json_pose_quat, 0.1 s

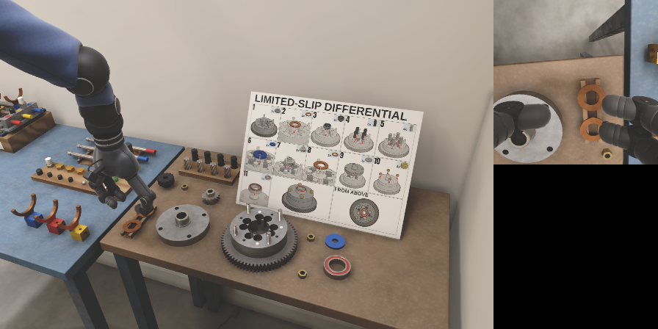R 667 -448 897, 0 0 -100, 68 73 0, 48, tips 0 -36 159, 15 34 160, -15 35 160. Base. Camera -131 -587 1524, 81 -15 -57, -22 -97 -6
{"arm": {"position": [0.667, -0.448, 0.897], "rotation": [0.001, 0.367, 0.930, -0.002], "gripper": 0.048, "thumb": [0.000, -0.036, 0.159], "index": [0.015, 0.034, 0.160], "middle": [-0.015, 0.035, 0.160]}, "base": [0.000, 0.000, 0.000]}

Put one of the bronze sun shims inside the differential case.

{"arm": {"position": [0.688, -0.438, 0.877], "rotation": [0.002, 0.396, 0.918, 0.000], "gripper": 0.049, "index": [0.015, 0.034, 0.159]}}
